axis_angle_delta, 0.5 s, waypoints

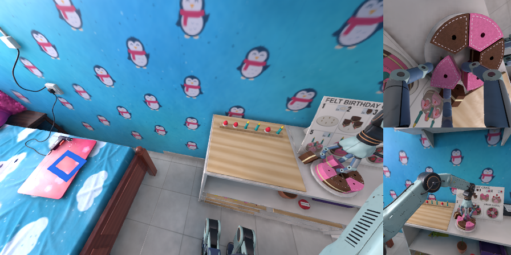R 452 -369 60, -14 1 -99, -43 90 7, 65, tips 0 -40 147, 35 20 147, -35 20 147. Base. Camera 58 226 615, 63 14 -77, 21 -98 0

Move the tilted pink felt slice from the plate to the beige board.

position: 0.0 0.0 -0.8; rotation: -0.55 -0.84 -0.02 0.1; gripper: 4.7; thumb: 0.0 1.4 -0.1; index: -0.8 -0.4 -0.1; middle: 1.3 -0.7 -0.1
base: 0.0 0.0 0.0
